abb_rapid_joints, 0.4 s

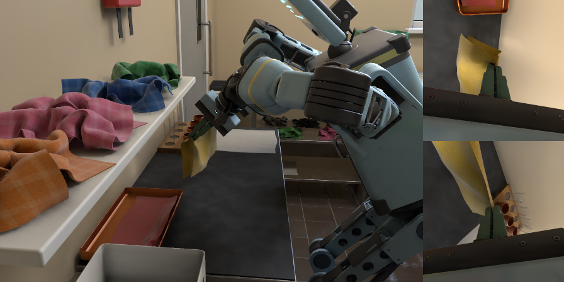R joints 145 -5 -100 102 -106 94 28, 477 71 159, 69 -15 -71, 69 -16 71, 2. L joints -19 118 57 132 67 -57 -25, 519 246 158, 69 -15 -71, 69 -16 70, 2. Torso joints 388. Base. Camera 325 1212 498, 14 -93 -34, -99 -15 -1
T_ROB_R: MoveAbsJ [145.4,-4.6,-99.6,102.1,-105.8,94.2,28.1], vmax, fine, tool0;
T_ROB_R: g_MoveTo 2.1;
T_ROB_L: MoveAbsJ [-19.4,117.5,56.6,131.6,67.2,-56.7,-25.3], vmax, fine, tool0;
T_ROB_L: g_MoveTo 1.9;
Set_torso [387.5];
Set_base [0.0,0.0,0.0];

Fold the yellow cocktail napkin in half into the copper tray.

T_ROB_R: MoveAbsJ [145.4,-5.0,-99.7,101.7,-105.8,94.3,28.0], vmax, fine, tool0;
T_ROB_R: g_MoveTo 5.2;
T_ROB_L: MoveAbsJ [-19.3,117.1,56.5,131.6,67.2,-56.6,-25.7], vmax, fine, tool0;
T_ROB_L: g_MoveTo 0.0;
Set_base [2.2,9.0,0.7];
